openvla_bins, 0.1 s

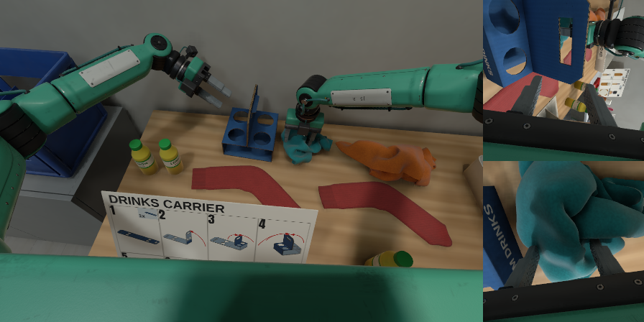R 195 -73 812, 0 55 84, 98 16 -11, 70. L -56 -182 685, 81 51 30, 47 -24 -85, 58. Base. Camera 681, 0 -55 -83

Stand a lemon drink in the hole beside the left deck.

128 120 116 128 128 128 161 120 133 126 139 129 144 135 128 128 128
